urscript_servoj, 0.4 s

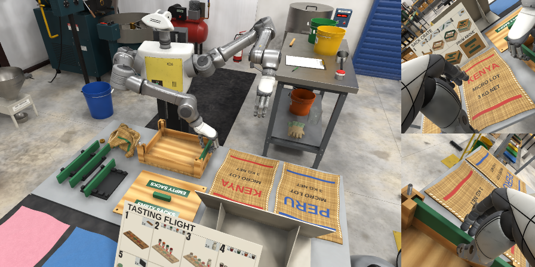R joints 105 8 -88 78 99 -42 9, 593 300 97, -4 -7 -100, 16 98 -7, 22, tips 15 31 134, 25 69 135, 7 69 135, -11 70 131. L joints 54 131 -51 125 117 -43 7, 481 528 272, 0 -1 -100, -99 16 0, 104, tips 9 10 133, 25 -112 135, 6 -113 135, -11 -113 131. Torso joints 616. Base. Camera 1584 356 918, -80 -7 -60, -11 99 2
servoj([1.8241, 0.1376, -1.5426, 1.3530, 1.7349, -0.7366, 0.1638]) # right
rq_move(202) # right
set_thumb([0.015, 0.031, 0.134]) # right
set_index([0.025, 0.069, 0.135]) # right
set_middle([0.007, 0.069, 0.135]) # right
set_ring([-0.011, 0.070, 0.131]) # right
servoj([0.9397, 2.2891, -0.8872, 2.1859, 2.0424, -0.7525, 0.1145]) # left
rq_move(0) # left
set_thumb([0.009, 0.010, 0.133]) # left
set_index([0.025, -0.112, 0.135]) # left
set_middle([0.006, -0.113, 0.135]) # left
set_ring([-0.011, -0.113, 0.131]) # left
set_torso([0.616])
set_base([0.000, 0.000, 0.0000])

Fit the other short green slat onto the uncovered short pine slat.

servoj([1.8402, 0.1479, -1.5199, 1.3565, 1.7460, -0.7592, 0.1614]) # right
rq_move(201) # right
set_thumb([0.015, 0.032, 0.134]) # right
set_index([0.025, 0.069, 0.136]) # right
set_ring([-0.011, 0.070, 0.132]) # right
servoj([0.9408, 2.2895, -0.8895, 2.1858, 2.0448, -0.7509, 0.1116]) # left
set_base([0.000, 0.000, 0.0002])
